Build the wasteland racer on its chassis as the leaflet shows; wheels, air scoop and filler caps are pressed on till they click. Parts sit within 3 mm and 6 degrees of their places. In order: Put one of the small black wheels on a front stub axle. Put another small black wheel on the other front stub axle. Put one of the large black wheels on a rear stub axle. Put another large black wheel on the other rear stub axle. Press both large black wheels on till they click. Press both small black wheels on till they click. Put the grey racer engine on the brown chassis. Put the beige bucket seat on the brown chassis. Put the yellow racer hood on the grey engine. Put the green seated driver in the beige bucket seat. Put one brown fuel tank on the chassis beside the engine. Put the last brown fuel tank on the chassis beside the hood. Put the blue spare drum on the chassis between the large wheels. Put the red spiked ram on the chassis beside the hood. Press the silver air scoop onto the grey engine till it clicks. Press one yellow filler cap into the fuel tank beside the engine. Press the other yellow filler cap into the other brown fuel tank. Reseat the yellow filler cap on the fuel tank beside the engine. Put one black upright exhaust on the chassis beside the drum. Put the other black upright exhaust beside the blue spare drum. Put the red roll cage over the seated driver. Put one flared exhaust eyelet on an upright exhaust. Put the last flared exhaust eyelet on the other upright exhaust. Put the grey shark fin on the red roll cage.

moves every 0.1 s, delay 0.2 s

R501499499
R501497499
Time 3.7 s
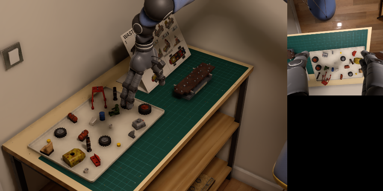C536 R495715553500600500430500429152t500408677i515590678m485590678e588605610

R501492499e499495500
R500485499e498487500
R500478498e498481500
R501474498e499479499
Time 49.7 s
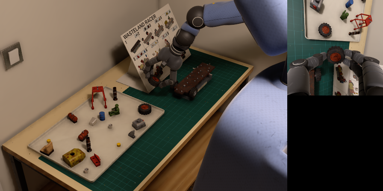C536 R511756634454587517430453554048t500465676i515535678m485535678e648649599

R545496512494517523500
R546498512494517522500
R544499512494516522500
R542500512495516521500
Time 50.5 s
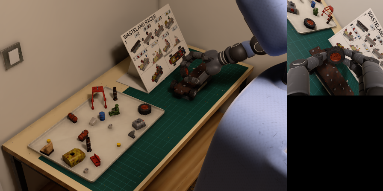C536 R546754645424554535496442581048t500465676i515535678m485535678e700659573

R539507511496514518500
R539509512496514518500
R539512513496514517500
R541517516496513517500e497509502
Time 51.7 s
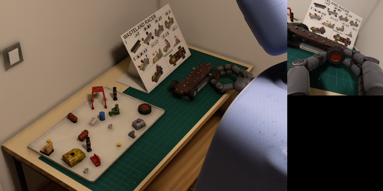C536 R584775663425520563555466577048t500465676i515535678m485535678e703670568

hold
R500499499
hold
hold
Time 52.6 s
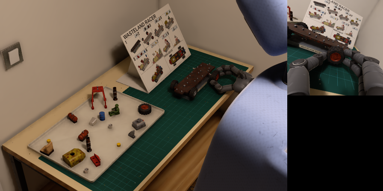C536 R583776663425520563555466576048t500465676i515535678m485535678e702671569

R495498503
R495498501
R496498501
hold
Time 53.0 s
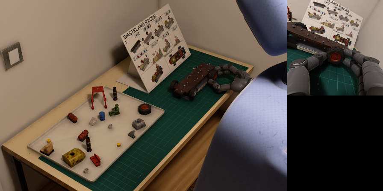C536 R581776665425519563555466576048t500465676i515535678m485535678e700672570

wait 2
R499498499t500510497i500491498m500492498
R499499499t500501500i500499500m500499500
Rt500498500i500501500m500501500
Rt500497500i500503500m500503500
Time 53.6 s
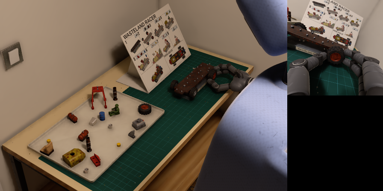C536 R580776666425519563555466576050t500463676i515536678m485536678e700673571

Rt500497500i500504500m500504500
R500497498t500495500i500505500m500505500
R504490494
R508482489500499499500i500502500
R504470484501496495500
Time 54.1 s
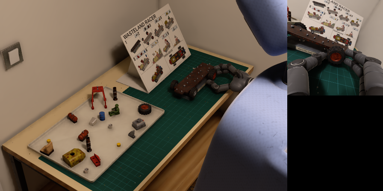C536 R580775665425519563555466576059t500459676i515541678m485540678e700673571

R495462481503492491500
R487464479504489488500
R483472480504488486500
R480477482504487484500
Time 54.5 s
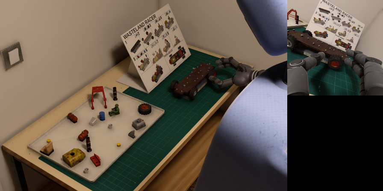C536 R580763659423524558547460579062t500457676i515542678m485541678e708665565

R479481483504487484500
R479484483504487484500
R478485483504487483500
R476486484504486483500
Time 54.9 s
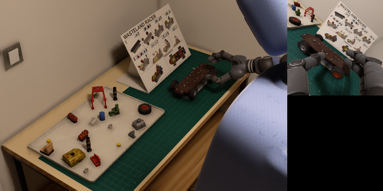C536 R572755651420538547522447582062t500457676i515542678m485541678e713658560

R475488484504486483500
R474490483504486483500
R474490483504487483500e482497519
R473490484504487482500
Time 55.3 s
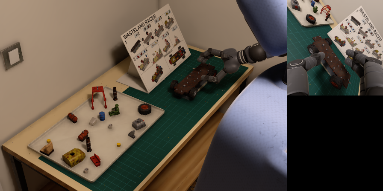C536 R562751645424555534493440580062t500457676i515542678m485541678e712657561

R470490482505485480500
R468492481505484480500
R468495482505485480500
R466495481505484479500
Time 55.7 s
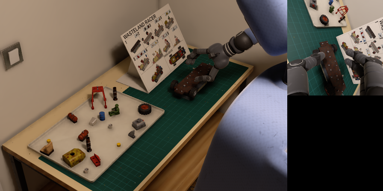C536 R549749637435573523458441569062t500457676i515542678m485542678e700655573

R464496480505484479500e441489538
R463497480506484479500
R462499480506484478500
R463502479506485478500
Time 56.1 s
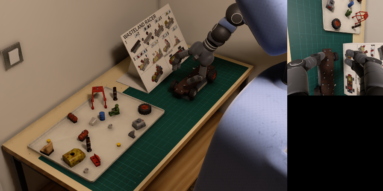C536 R537748631451586516432451554062t500457676i515542678m485542678e684653584

R462503480505485480500
R463505480505486481500
R463508480505487481500
R462511479505487482500
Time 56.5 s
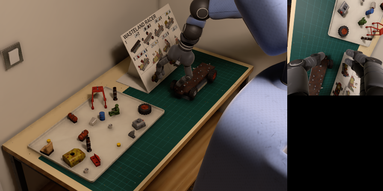C536 R520750622477596515408473530062t500457676i515542678m485542678e645646600

R460517479505487483500
R459523479505488484500
R463530481503492489500e424497498
R471536485502496494500e441491495
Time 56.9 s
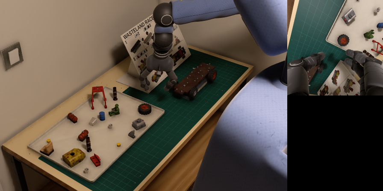C536 R507756616495598518401493513062t500457676i515542678m485542678e619644604

R483532492e465498496
R493525497
R499514499
R500507498
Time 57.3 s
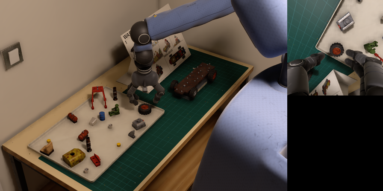C536 R496769611503598521400501507062t500457676i515542678m485542678e594642603

hold
hold
hold
hold
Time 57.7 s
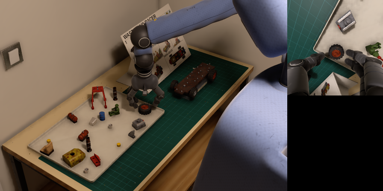C536 R496773611502598521400501507062t500457676i515542678m485542678e593645603

hold
hold
R500502500
R499507501
R499511502
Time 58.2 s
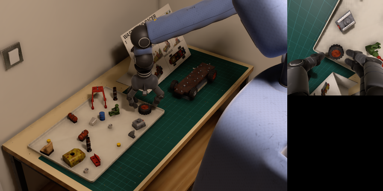C536 R496773611502598521400501507062t500457676i515542678m485542678e593645603

R500512502
R501511501
R501508500
R500504499
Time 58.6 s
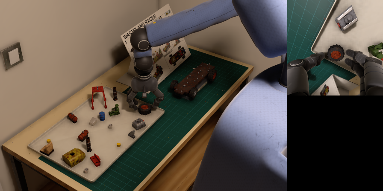C536 R496777613502598521400501507062t500457676i515542678m485542678e592648603

hold
hold
R500498499
Rt500504500i500496500m500496500
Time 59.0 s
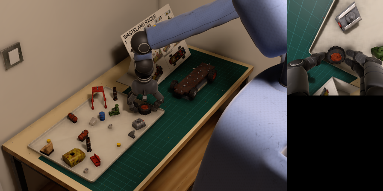C536 R496780613502598521400501507062t500457676i515542678m485542678e592650603

Rt500505500i500495500
R500499499m500495500
Rt500505500i500495500m500496500
Rt500505500i500495500m500495500
Rt500499500i500499500
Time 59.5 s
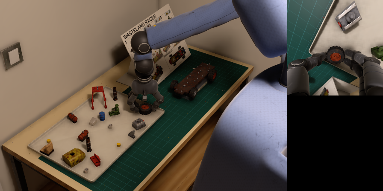C536 R496780613502598521400501507052t500462676i515537678m485537678e592650603

Rt500504499i500497499
Rt500514497i500490498m500491498
R500497499t500524493i500483496m500485496
R500491499500501501500t500525492i500481495m500482495
R502484499499501502500t500525492i500480495m500481495
R510474502495504505500t500523493e527489503
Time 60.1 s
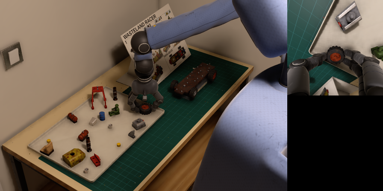C536 R496780613502598521400501507049t500464676i515536678m485535678e592650603

R518466505492507509500t500522493i500481495e548487504
R525466509489510513500m500482496e566490503
R529472509486512515500t500521494i500482496e574498499
R530476511485513516500m500483496e578506496
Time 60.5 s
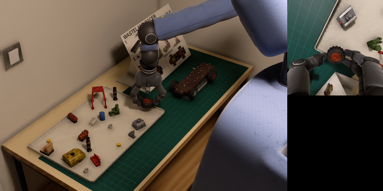C536 R500770615496599515401494513048t500465676i515535678m485535678e604645604

R531480510485513517500e580514491
R531481511485513517500e578514488
R533487510484513517500e574519484
R532486511484513518500e570517479
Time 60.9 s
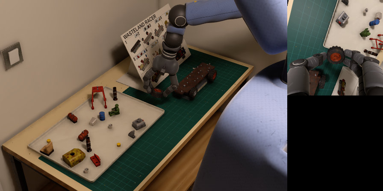C536 R512760619475597499409477533048t500465676i515535678m485535678e636645602

R533489511484513518500
R533491510485513517500
R534493510485514517500
R534494511485514518500
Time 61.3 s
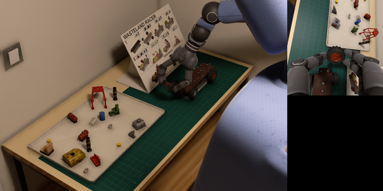C536 R525755623451586486424466556048t500465676i515535678m485535678e665651594

R535496511485513518500
R535497510485513518500
R534499510485513517500
R534502510486513517500
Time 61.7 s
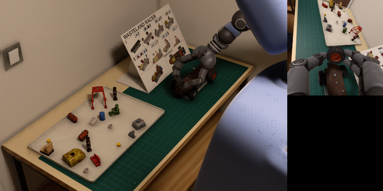C536 R540752628426565481449465578048t500465676i515535678m485535678e691659579

R532504509487512516500
R530506508488511514500
R528508508489510513500
R527511507491509512500
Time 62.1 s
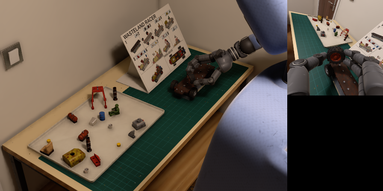C536 R552752632413546485469471591048t500465676i515535678m485535678e700661572

R527513507492508511500
R526519507492507510500
R526526507493506509500
R522535506495504506500e489520507
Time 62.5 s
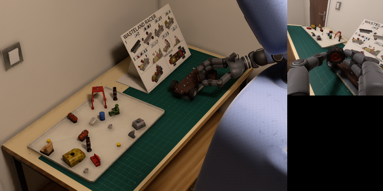C536 R565757636404528492486482597048t500465676i515535678m485535678e705665567

R518541504e484523510
R509535502500501501500e485521509
R504525500
R500511499
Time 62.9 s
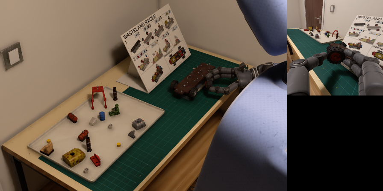C536 R574772639402521494491487599048t500465676i515535678m485535678e701672570

R500504498500501500500
hold
hold
Rt500520495i500483496
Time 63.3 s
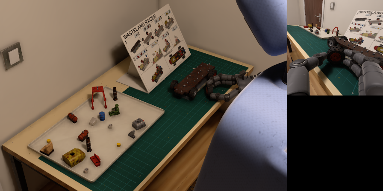C536 R574777639402521495492486599048t500465676i515535678m485535678e700675570

hold
hold
R500502499
R500505499500501501500
R499506499t500520494i500484496m500484496
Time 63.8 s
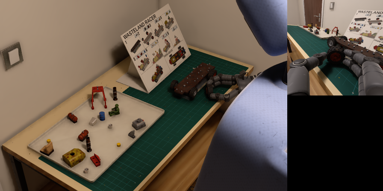C536 R574778639402521496493487599048t500465676i515535678m485535678e700675570

R500504499t500519494
R500501499
R500500498
hold
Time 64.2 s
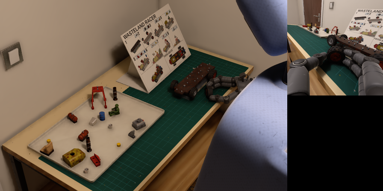C536 R574780639402520496494487599048t500465676i515535678m485535678e698677571

hold
Rt500510498i500492499m500492499
Rt500500501i500499500m500499500
Rt500499500i500501500m500501500
Rt500498500i500503500m500503500
Rt500497499i500504500m500504500
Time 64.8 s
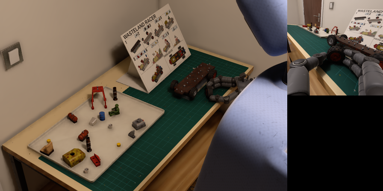C536 R574780640402520497494486599050t500463677i515536678m485536678e698677571

Rt500492500i500507500m500507500
Ri500507500
Ri500504500
hold
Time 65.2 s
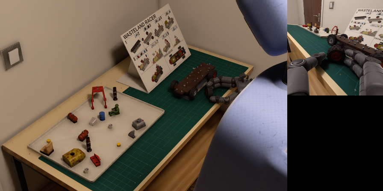C536 R574781639402520496494487599061t500458676i515542678m485541678e698677571

hold
R499498499500500498500
R499497499500501495500
R499495499499502491500
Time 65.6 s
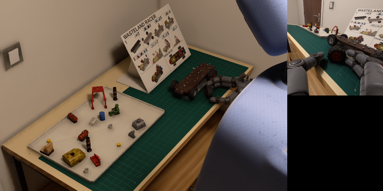C536 R574781639402521496494487599067t500455677i515544678m485544678e698677571

R499495498499502487500
R499495498499502483500
R499495497498503481500
R499494498498503480500
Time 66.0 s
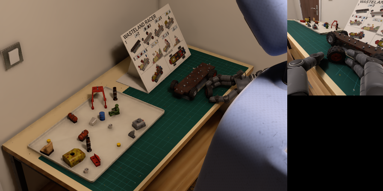C536 R574780640406534499495489599067t500455677i515544678m485544678e701671570

R498495498498503481500
R498495499498503481500
R498496498498503481500
R498495498498502480500
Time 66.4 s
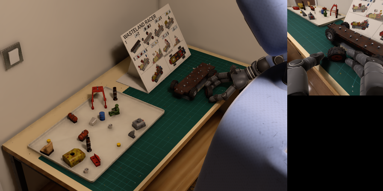C536 R574780639420560502498494600067t500455677i515544678m485544678e705663568

R497495499498502479500
R496495499498503479500e479495518
R496496499498503479500
R496495499498503479500
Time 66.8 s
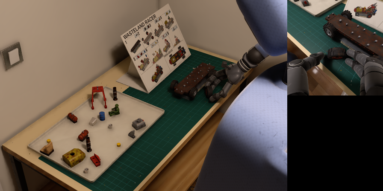C536 R573779639437578502501497600067t500455677i515544678m485544678e702661570

R496495499498503479500
R496497499498504479500
R495497499498504479500
R495497499498503479500
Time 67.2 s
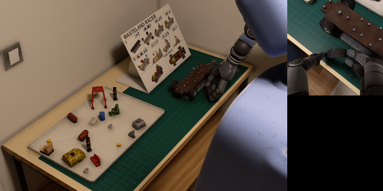C536 R573779639461592502505500600067t500455677i515544678m485544678e692659578

R495498499498503479500
R496498499498503482500
R496498498498502486500
R498497499499502490500
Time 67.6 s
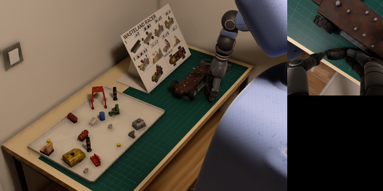C536 R573778639491600500511501599067t500455677i515544678m485544678e671658591

R498498498
hold
hold
hold
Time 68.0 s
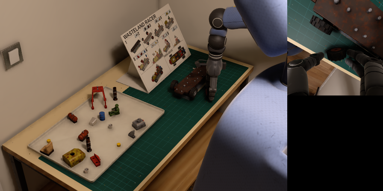C536 R572778639500600499512501599067t500455677i515544678m485544678e664657594

hold
R498500500500499499500
R497500501
hold
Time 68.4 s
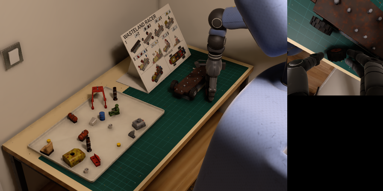C536 R572778639500600499512501599067t500455677i515544678m485544678e663657594

R499498499500500499500
R500498499
R500498499500500500500
Rt500504500i500496500m500496500
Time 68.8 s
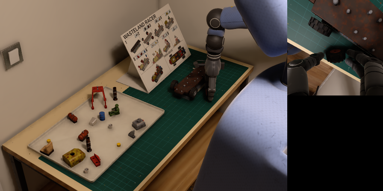C536 R571778640501600499511501599067t500455677i515544678m485544678e662657595

R500499498t500512500i500488500m500488500
Rt500512500i500488500m500488500
Rt500507500i500493500m500494500
R499499499t500503499i500497499m500499499
